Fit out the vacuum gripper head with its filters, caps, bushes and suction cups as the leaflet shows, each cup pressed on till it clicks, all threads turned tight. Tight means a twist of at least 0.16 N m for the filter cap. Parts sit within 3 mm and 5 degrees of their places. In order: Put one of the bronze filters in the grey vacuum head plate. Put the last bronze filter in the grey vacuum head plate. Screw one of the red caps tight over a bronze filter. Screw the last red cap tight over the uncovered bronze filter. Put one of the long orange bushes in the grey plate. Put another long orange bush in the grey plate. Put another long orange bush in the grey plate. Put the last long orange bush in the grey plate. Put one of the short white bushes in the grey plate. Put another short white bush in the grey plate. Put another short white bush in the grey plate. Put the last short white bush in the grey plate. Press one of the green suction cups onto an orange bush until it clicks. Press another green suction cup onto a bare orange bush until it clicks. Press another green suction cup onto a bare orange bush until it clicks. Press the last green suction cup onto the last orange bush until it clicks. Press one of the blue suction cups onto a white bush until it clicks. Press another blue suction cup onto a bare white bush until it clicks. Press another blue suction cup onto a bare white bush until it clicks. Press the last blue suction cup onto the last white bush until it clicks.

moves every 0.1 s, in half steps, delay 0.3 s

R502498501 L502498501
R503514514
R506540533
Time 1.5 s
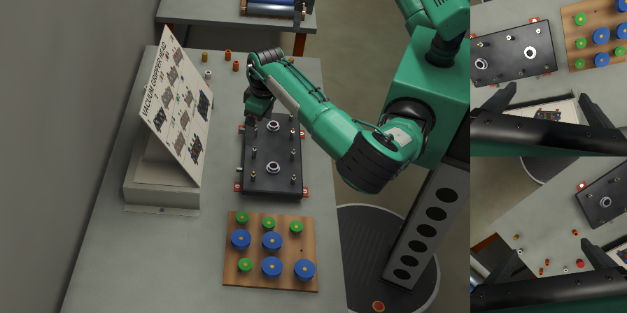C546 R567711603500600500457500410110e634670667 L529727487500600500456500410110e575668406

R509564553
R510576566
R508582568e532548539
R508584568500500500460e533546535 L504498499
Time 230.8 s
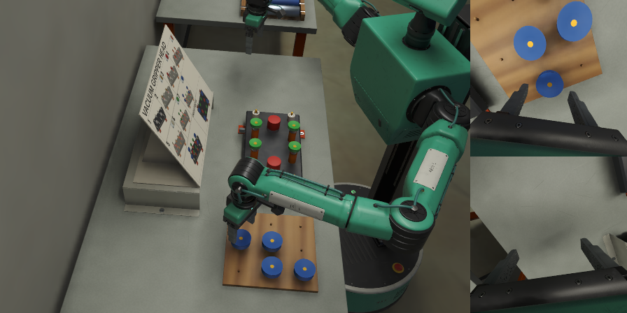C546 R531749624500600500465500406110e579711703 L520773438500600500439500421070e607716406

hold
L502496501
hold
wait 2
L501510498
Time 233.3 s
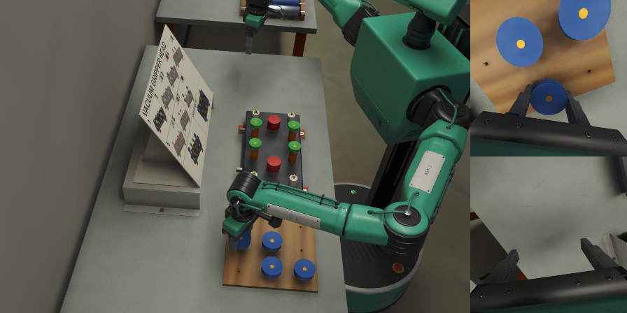C546 R531749624500600500465500406110e579711703 L519782438500600500439500421054e607718406

L507412554
L510440582
L512468600
L514486608e463486526
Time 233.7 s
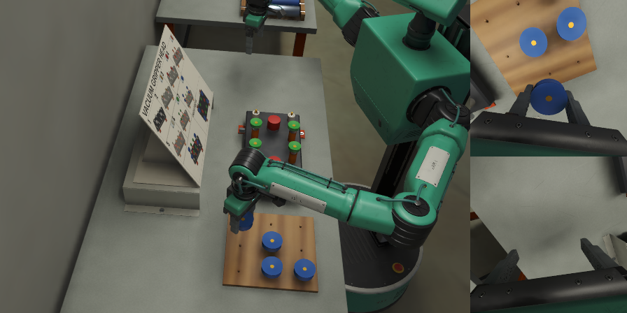C546 R531749624500600500465500406110e579712703 L520763440500600500439500421054e607711406

L513492610e462486528
L515494610e455492534
L515496612e452492539
L513496610
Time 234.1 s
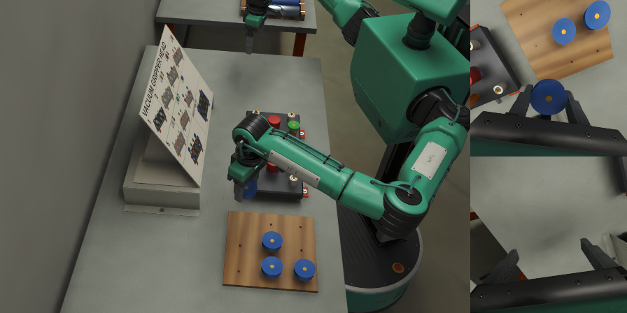C546 R531749624500600500465500406110e579711703 L522755459500600500439500421054e601707411

L513496610
L514494608
L514494608500500502500
L515494610e447486562
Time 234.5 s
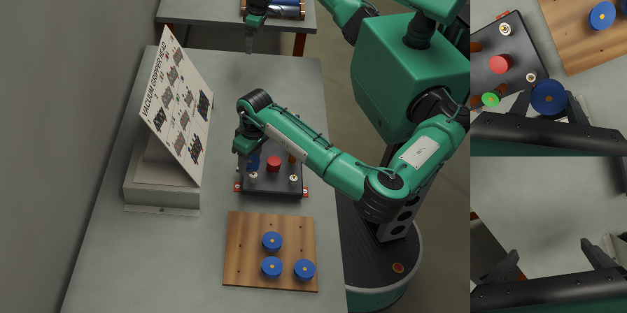C546 R531749624500600500465500406110e579711703 L524754482500600500439500421054e592705418

L515494610
L515494610
L512496608
L512496608
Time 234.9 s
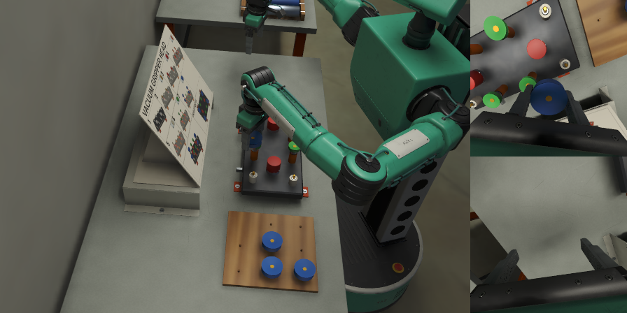C546 R531749624500600500465500406110e579711703 L527753505500600500439500421054e581703430

L514494608e457486585
L515494610
L515496610
L514508606
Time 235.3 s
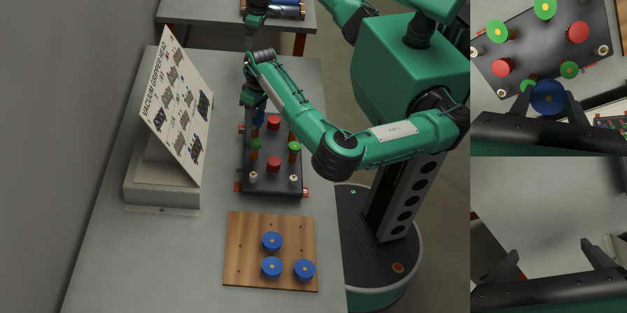C546 R531749624500600500465500406110e578711703 L530753531500600500439500421054e569700449

L513524596
L510542566
L506548532e489522530
L504532507
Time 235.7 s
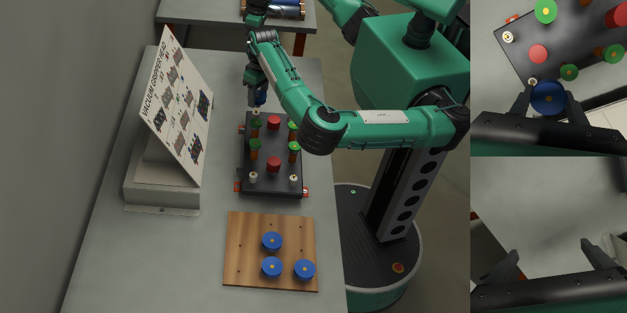C546 R531749625500600500465500406110e578711703 L532753551500600500439500421054e563700464

L504512499
hold
hold
L501506498
